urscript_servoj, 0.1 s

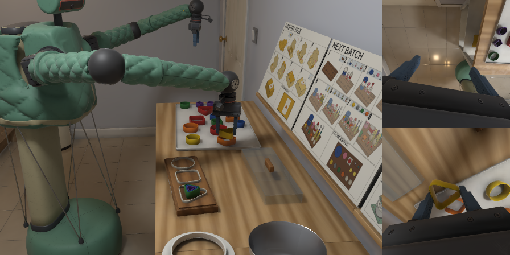R joints 106 41 -115 90 -78 75 -40, 869 -256 103, 0 0 -100, -100 9 0, 58. L joints 99 82 -78 106 -83 109 -155, 630 608 315, 0 0 -100, 0 -100 0, 110. Torso joints 603. Base. Camera 930 -1704 704, -13 92 -38, 99 14 0
servoj([1.8462, 0.7202, -2.0110, 1.5696, -1.3652, 1.3090, -0.7033]) # right
rq_move(120) # right
servoj([1.7323, 1.4302, -1.3670, 1.8492, -1.4496, 1.9076, -2.6991]) # left
rq_move(0) # left
set_torso([0.603])
set_base([0.000, 0.000, 0.0000])

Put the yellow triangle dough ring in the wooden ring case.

servoj([1.8601, 0.8065, -2.0250, 1.5976, -1.3774, 1.3215, -0.6642]) # right
rq_move(142) # right
servoj([1.7315, 1.4300, -1.3677, 1.8479, -1.4503, 1.9069, -2.7003]) # left
set_base([0.000, 0.000, -0.0002])
